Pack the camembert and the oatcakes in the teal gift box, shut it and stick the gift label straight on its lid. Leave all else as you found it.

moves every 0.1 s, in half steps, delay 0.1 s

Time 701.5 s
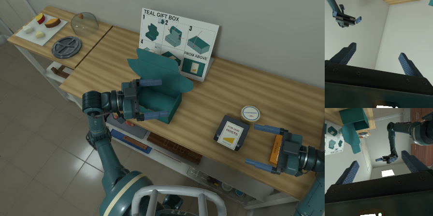C560 R559655305412524540459503409110e597704242 L493633338597517516484500599110e418696330

hold
R500496500 L500496500
R500486500e500486500 L500486500e500486500
R500470500e500470500 L500470500e502470500
R500456500e500456500 L500456500e500456500
R500448500e502450502 L500448500e496446500
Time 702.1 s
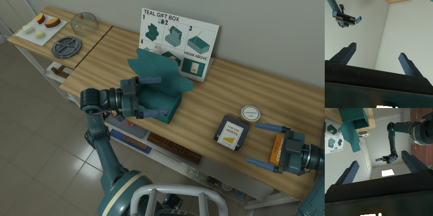C560 R559651305412524540459503409110e597701242 L493629338597517516484500599110e418693330

R500448500e502450502 L500448500e494446500
R500454500e500454502 L500454500e498452500
R500458500e500458500 L500458500e500458500
R500458500e500458500 L500458500e502460500
R500458500e500458500 L500456500e500458500
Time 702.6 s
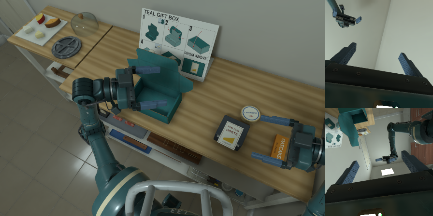C560 R559638305412524540460503409110e597689242 L493616338597517516484500599110e417680331

R500456500e500458500 L500456500e500456500
R500458500e500458500 L500458500e500458500
R500458500e500458500 L500458500e502460500
R500460500e498460498 L500460500e504462500
R500470500e498468494 L500470500e508474497
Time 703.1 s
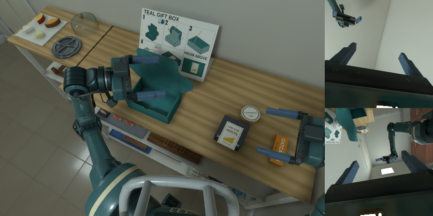C560 R559627305412524540459503409110e597678242 L493605338597517516484500599110e417668331

R500486500 L500486500
R500496500
hold
hold
hold
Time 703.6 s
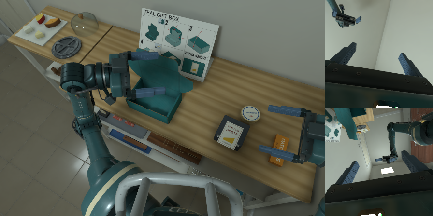C560 R559624305412524540459503409110e597673242 L493602338597517516484500599110e418665330

hold
B500501501
B500504502
B501509504
B501513506
B501517509
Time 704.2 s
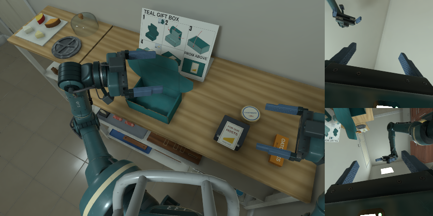C560 R557624307411524539460503408110e596673243 L491602340597517517483500599110e416665331

B501521510
B501525512
B501528514
B502530515
B502533516
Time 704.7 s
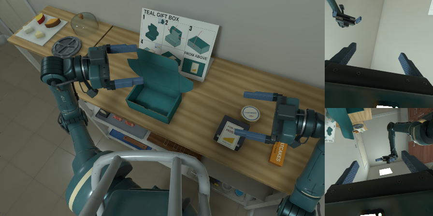C560 R544624318410524536464503407110e587673255 L476602348596517521479500598110e404665335

B502536517
B502537518
B502539519
B502540520
B501540520
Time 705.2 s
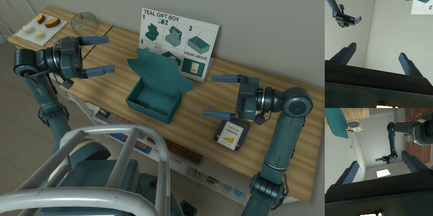C560 R523624334408524530470503405110e570673273 L454602359595517527472500596110e383665342

B502540520
B502539519
B502538519
B501537518
B502535518
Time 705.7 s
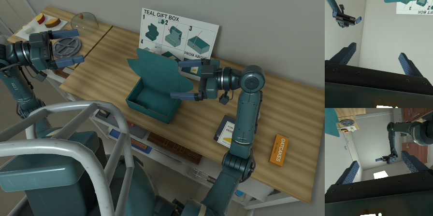C560 R500624349406524523477503403110e551673292 L429602370592517534466500594110e359665348

B502533517
B502531515
B501528513
B501524512
B501521511
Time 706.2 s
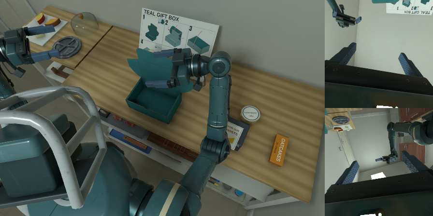C560 R481624360405524518483503402110e534673307 L408602377590517539460500592110e339665351

B501517509
B501513506
B501509504
hold
hold
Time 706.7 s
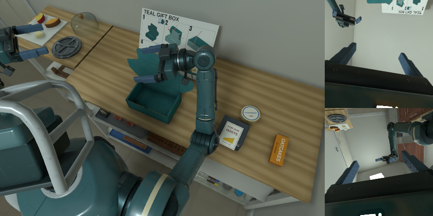C560 R472624365404524515485503401110e526673314 L399602379589517541458500591110e329665352

hold
hold
hold
hold
hold
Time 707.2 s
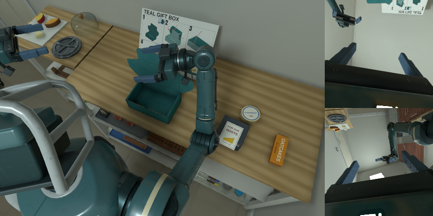C560 R472624365404524515485503401110e526673314 L399602379589517541458500591110e329665352

hold
E491500
E467499
E434498
E400498
E375497
E363497
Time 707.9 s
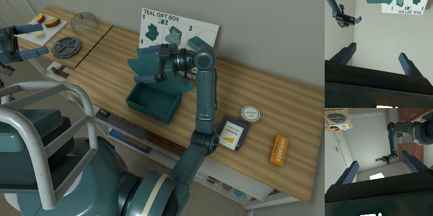C560 R472624365404524515485503401110e525673314 L399602379589517541458500591110e329665352

E365497
E383497
E414498
hold
hold
